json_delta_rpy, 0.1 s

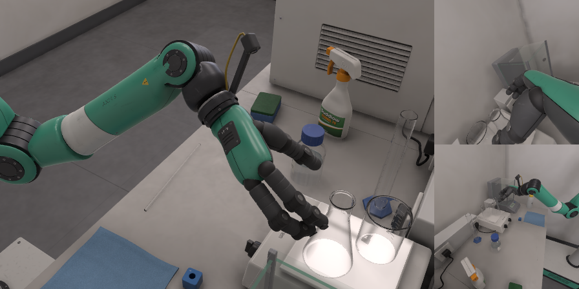R 759 231 260, 74 34 -57, 41 -91 0, 100, tips 22 -3 153, 30 118 155, 6 118 154. Camera 887 -217 727, -41 64 -65, 84 54 0

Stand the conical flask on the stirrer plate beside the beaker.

{"arm": {"position": {"x": -13.6, "y": -6.3, "z": 12.5}, "grip": 0.89}}
